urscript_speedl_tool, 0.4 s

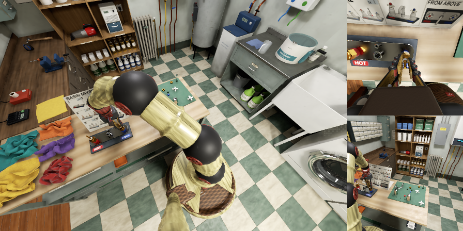R -382 749 352, 0 100 -1, 85 0 53, 15. Base. Camera 860, 0 87 50, 100 -1 0

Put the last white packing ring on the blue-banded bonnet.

speedl(in_tool([-0.001, -0.001, 0.007, 0.00, 0.00, 0.00]), a=5)
rq_move(237)
set_base([0.000, 0.000, 0.000])
